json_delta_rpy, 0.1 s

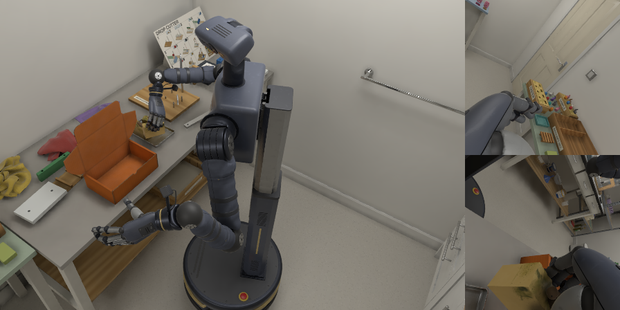R 431 -211 130, 37 29 -88, -63 78 -1, 29, tips 16 26 124, 20 70 125, 4 69 125, -13 69 121, -28 65 109. L 311 491 413, 87 -42 -25, -41 -91 7, 96, tips 15 12 123, 21 -106 124, 4 -106 125, -13 -107 122, -28 -104 102. Base. Camera -74 1093 1312, 7 -71 -70, -99 -14 4

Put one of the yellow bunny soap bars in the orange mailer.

{"right": {"position": {"x": 3.0, "y": 10.3, "z": 3.8}, "rotation": {"roll": -0.1, "pitch": 0.1, "yaw": -3.9}, "grip": 0.14}}
